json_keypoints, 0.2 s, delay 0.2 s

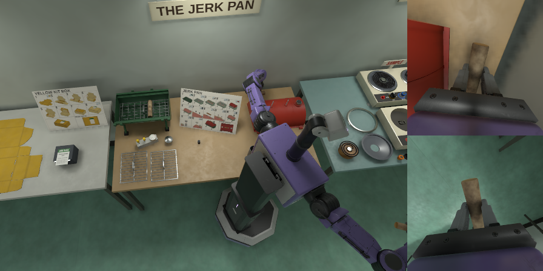R 456 -515 320, 0 0 -100, 66 75 0, 31. L 381 698 37, 0 0 -100, 31 95 0, 31. Base. Camera -528 -243 1591, 21 44 -88, 90 -44 0
{"right": {"points": [456.0, -515.2, 439.8, 439.1, -533.8, 319.7, 472.7, -495.7, 319.8]}, "left": {"points": [380.8, 697.7, 157.4, 388.6, 722.1, 37.5, 372.8, 673.8, 37.4]}, "base": [0.0, 0.0, 0.000]}

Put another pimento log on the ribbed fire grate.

{"right": {"points": [454.5, -515.6, 453.3, 447.7, -523.0, 333.3, 461.5, -507.3, 333.3]}, "left": {"points": [395.4, 662.9, 258.5, 401.7, 682.3, 138.5, 389.0, 643.5, 138.5]}, "base": [0.1, 0.0, 0.000]}
